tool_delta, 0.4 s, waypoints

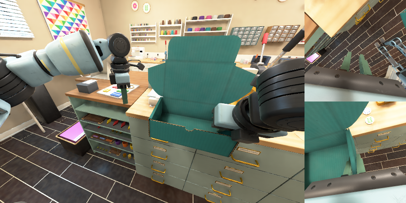R 217 227 226, 18 82 55, 95 0 -31, 9. L -121 215 394, -2 100 0, 32 0 -95, 24. Base. Head 18 30. Camera 1239, 0 50 87, 100 0 0

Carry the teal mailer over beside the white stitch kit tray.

R500500500500500500491 L500500500 B516568501
